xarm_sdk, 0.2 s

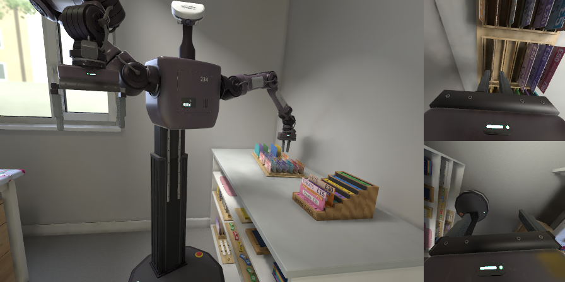R 318 -382 1135, 0 0 -100, 0 -100 0, 110. L 32 794 885, 0 0 -100, -60 -80 0, 20. Base. Camera 856 -441 1198, -79 58 -19, 59 81 4
right.set_servo_cartesian([318.3, -382.0, 1134.7, 180.0, 0.1, 0.0])
right.set_gripper_position(850)
left.set_servo_cartesian([32.3, 794.3, 884.5, 180.0, 0.1, -37.2])
left.set_gripper_position(155)
base.move(0.0, 0.0, 0.0)

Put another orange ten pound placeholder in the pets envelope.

right.set_servo_cartesian([318.4, -382.0, 1134.7, 180.0, 0.2, 0.0])
left.set_servo_cartesian([32.0, 794.4, 882.5, 180.0, 0.1, -37.1])
